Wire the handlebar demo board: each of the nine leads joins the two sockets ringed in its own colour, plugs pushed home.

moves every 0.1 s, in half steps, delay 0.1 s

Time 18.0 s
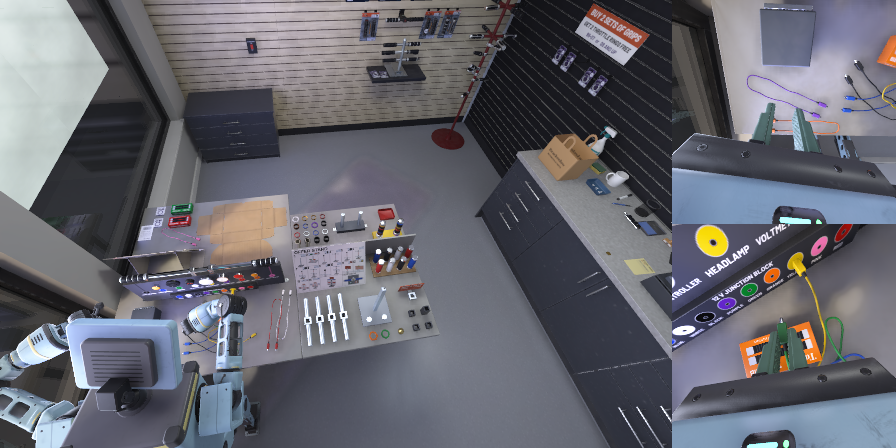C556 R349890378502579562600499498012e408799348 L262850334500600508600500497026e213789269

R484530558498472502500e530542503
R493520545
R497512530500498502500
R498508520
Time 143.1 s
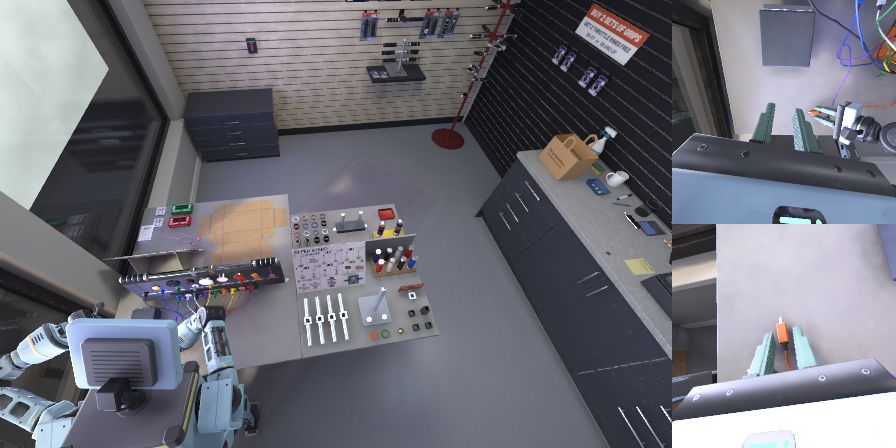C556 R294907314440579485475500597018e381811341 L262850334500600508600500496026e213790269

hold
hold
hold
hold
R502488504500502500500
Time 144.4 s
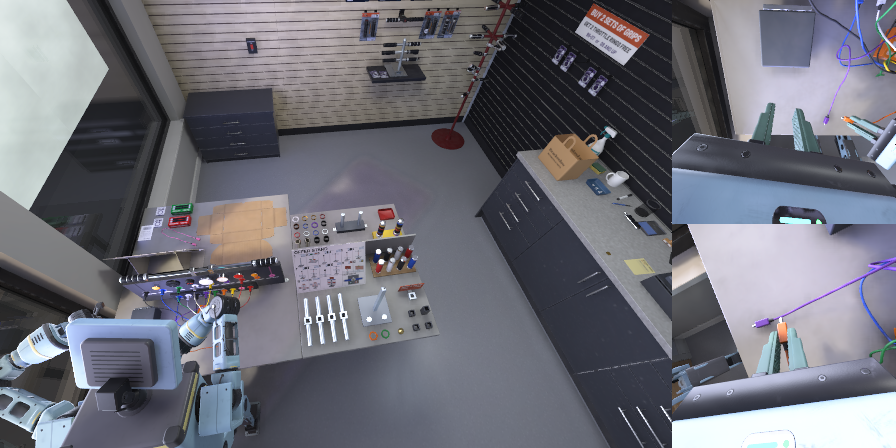C556 R322889319455589504508500600012e402794347 L262850334500600508600500496026e213790269

R617482505495526474500
R617484507495528476500
R618486509494528481500
R616488514494526483500e594482494
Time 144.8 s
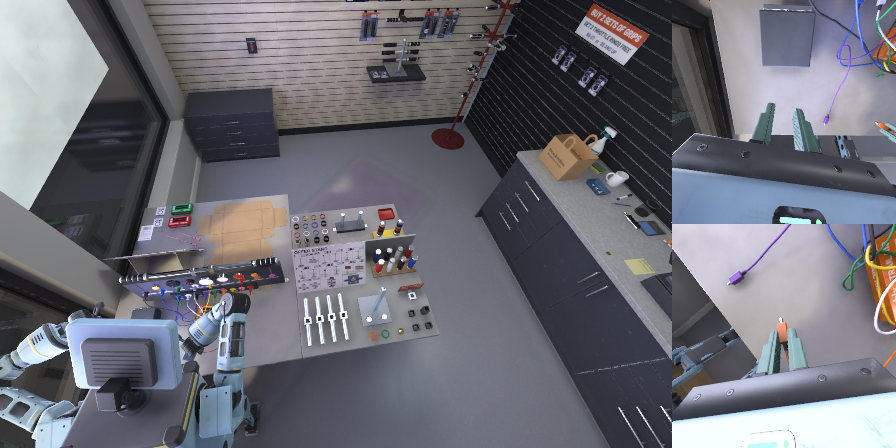C556 R347885321471595508528500596012e416786347 L261850334500600508600500496026e213790269

R613490520495526487500e620510489
R613492524495526488500e643534479
R611494526497524492500e653546463
R608494531497524494500e653550445
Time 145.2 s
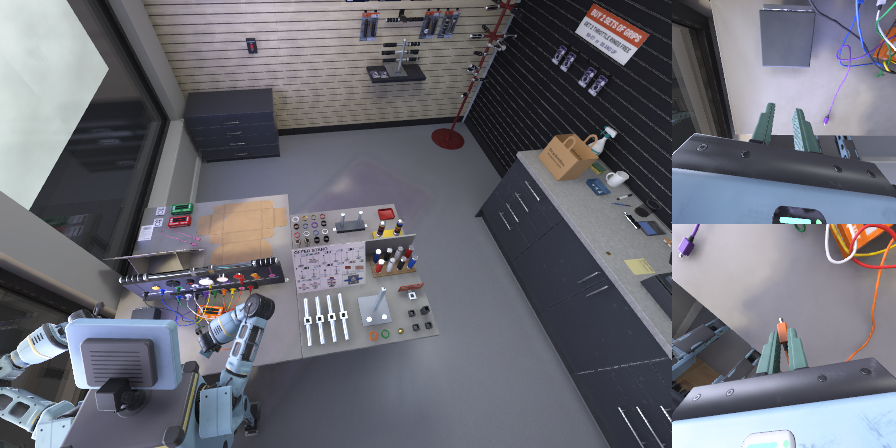C556 R372883327480598510545500589012e446791343 L262850334500600508600500496026e213790269

R606496535498524496500e649552426
R607498541500526498500e633538411
R604498547502526500500e611520408
R597496556504528504500e594522403
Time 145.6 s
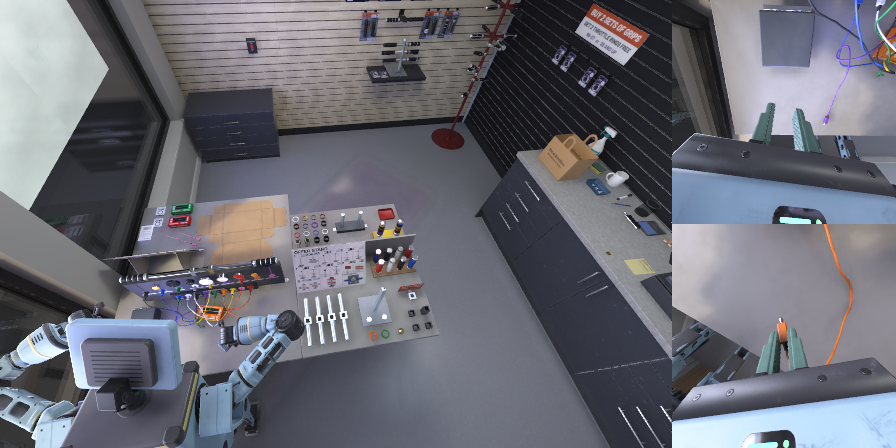C556 R394882335484598512561500579012e475799325 L262850334500600508600500496026e213790269

R588494569507530505500
R575490582511534509500
R559488596515536510500
R536484609519536512500
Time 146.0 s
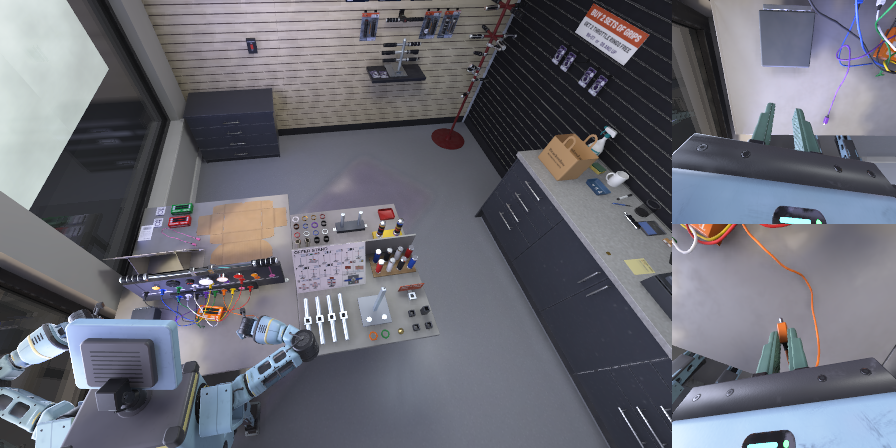C556 R411880352481595523578500562012e487802310 L262850334500600508600500496026e213790269

R512482615524536514500
R497482617526534515500
R487480618528532515500e474500539
R484482614527532511500e465500548
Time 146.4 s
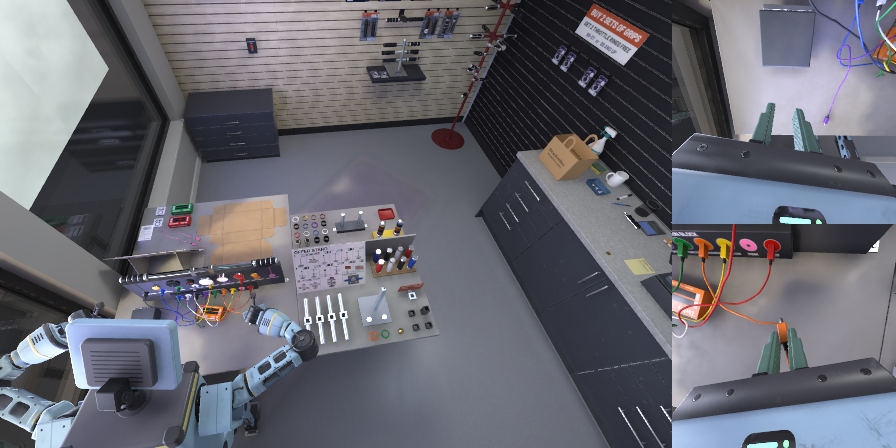C556 R411876377480587545591500540012e484802314 L262850334500600508600500496026e213790269

R483488606525530507500e461506550
R486498596519528506500e459512549
R489514582512526503500e455514549
R491514565506518501500
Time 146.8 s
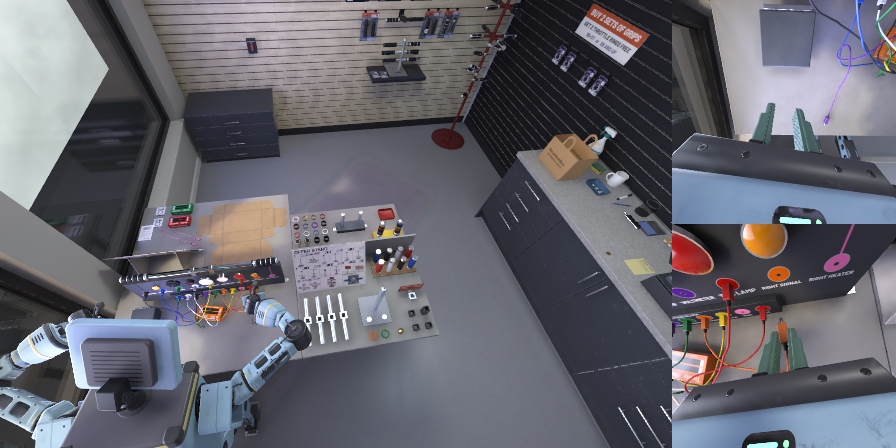C556 R408876400489579560598500518012e475804325 L262850334500600508600500496026e213790269

R491510545502508500500
R493502529
R496500519
R497500512
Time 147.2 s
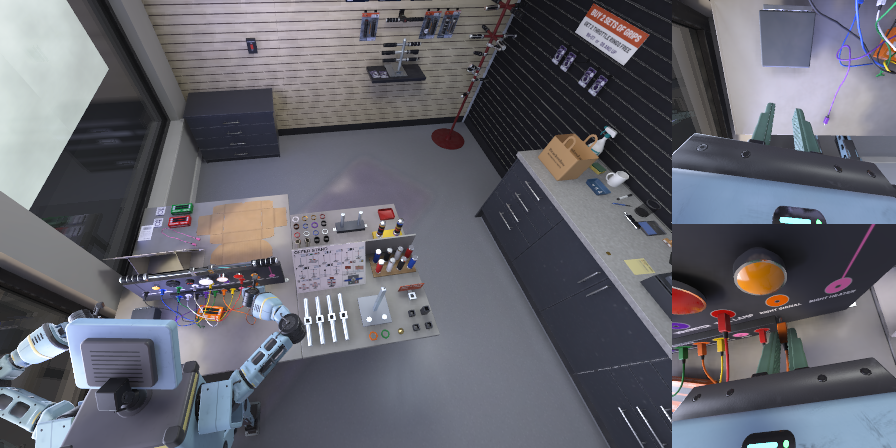C556 R407877406490579561599500517012e470805329 L262850334500600508600500496026e213790269

R497500508
R497500506
hold
R500500500
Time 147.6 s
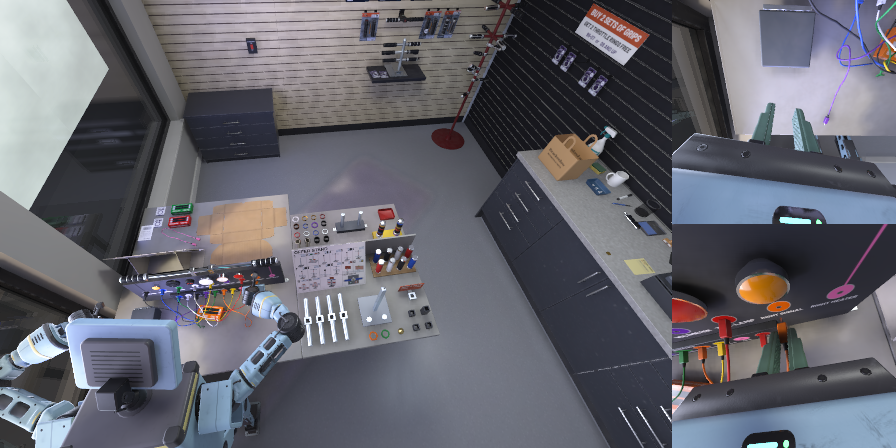C556 R407877407490579561599500517012e470805330 L262850334500600508600500496026e213790269

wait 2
R500502504504500500500
R501502508508502501500
R499500510
R497498510
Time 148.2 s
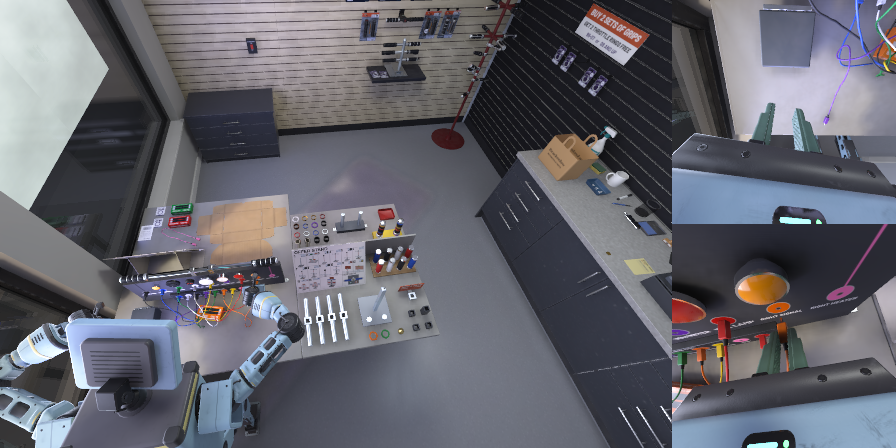C556 R407877408490577563599500516012e470806330 L262850334500600508600500496026e213790269

R498500514
R498500516
R498500518
R498500518
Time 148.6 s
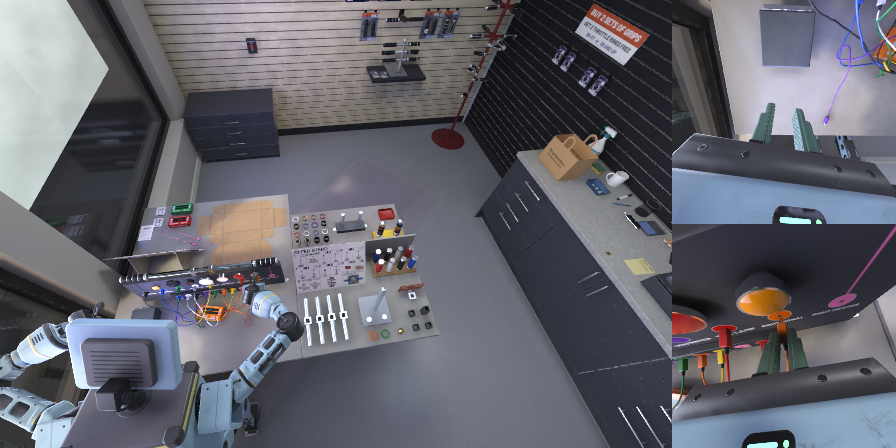C556 R406877411490577564599500516012e468806331 L262850334500600508600500496026e213790269

R498502522
R499504524
R498504522502500500500
hold
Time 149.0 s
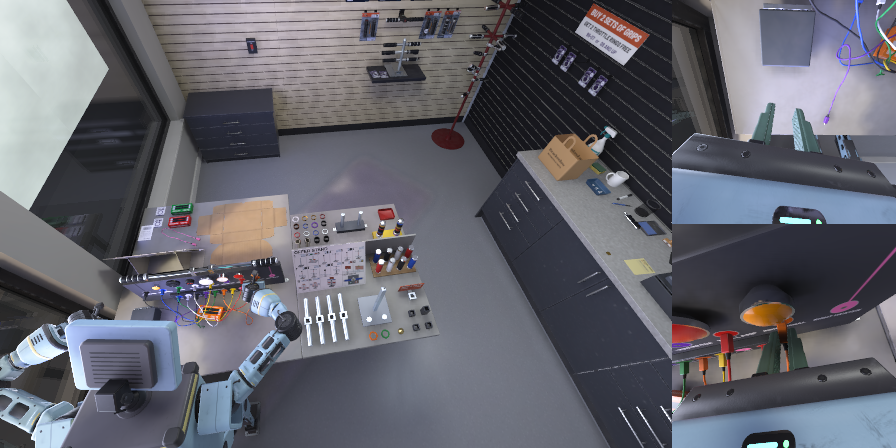C556 R406877413490577563599500516012e466806332 L262850334500600508600500496026e213790269

hold
R501504510
R502504504502500500514
hold
